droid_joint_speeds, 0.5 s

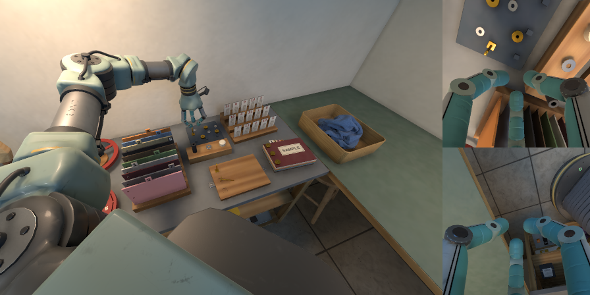R joints 91 25 78 117 40 125 -97, 163 -587 242, 0 0 -100, 0 100 0, 22, tips 0 -19 147, 16 9 146, -16 9 146. L joints 97 51 -112 74 -107 89 -82, 557 417 129, 0 -1 -100, 24 -97 1, 21, tips 0 19 146, 16 -9 147, -16 -9 147. Torso joints 351. Base. Head 28 48. Camera 95 36 624, 59 31 -75, 46 -89 0

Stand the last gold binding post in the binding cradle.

[0.00, 0.00, 0.00, 0.00, 0.00, 0.00, 0.00, 0.84, 0.000, 0.000, 0.000, 0.000, 0.000, 0.000, 0.000, 0.000, 0.000, -0.23, -0.14, 0.06, -0.51, 0.11, -0.11, -0.06, 0.85, 0.000, 0.000, 0.000, 0.000, 0.000, 0.000, 0.000, 0.000, 0.000, 0.000, 0.000, 0.000, 0.000, 0.00, 0.00]
